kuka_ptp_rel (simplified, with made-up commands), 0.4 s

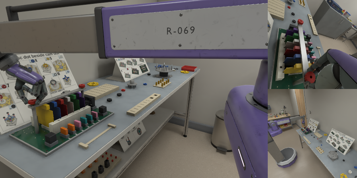R joints 3 86 282 -22 -109 136, 752 -111 142, 9 5 -99, -78 -62 -10, 20, tips 15 29 122, 24 64 123, 6 64 122, -8 29 64, -17 31 56. Torso joints 704. Base. Camera 229 359 394, 29 -90 -32, -95 -31 2

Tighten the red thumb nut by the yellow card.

PTP_REL {A1 0.65, A2 0.10, A3 9.6, A4 3.31, A5 -2.74, A6 7.39}
GRIP(5.0)
